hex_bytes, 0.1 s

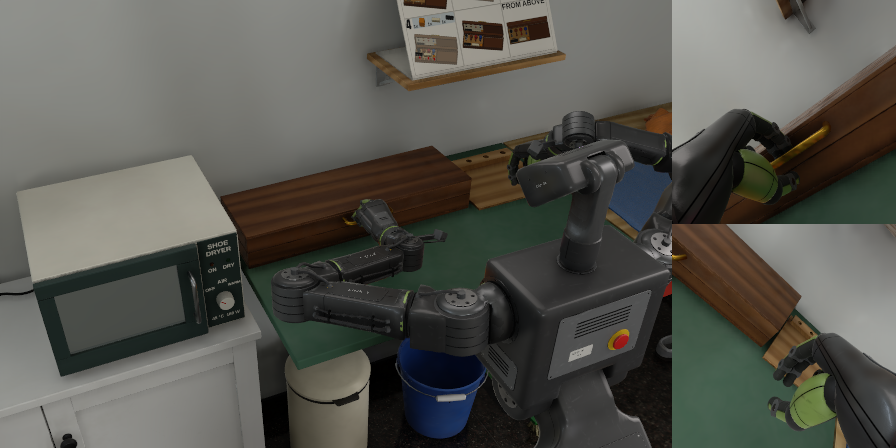R 438 905 1487, -4 100 5, -52 -6 85, 19, tips 15 29 124, 23 64 125, 6 64 125, -10 40 66, -21 39 59. L 73 992 1455, -31 68 67, 28 74 -61, 16, tips 15 -31 124, 24 -63 125, 7 -62 125, -10 -40 65, -21 -39 59. Base. Camera 1056, 0 57 82, 100 0 0

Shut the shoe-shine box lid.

800800800800800800CB48008008008008008008008008008008008008008008007FD7FF7C1800800800D52800800800800800800800800800800800800800800800800800800
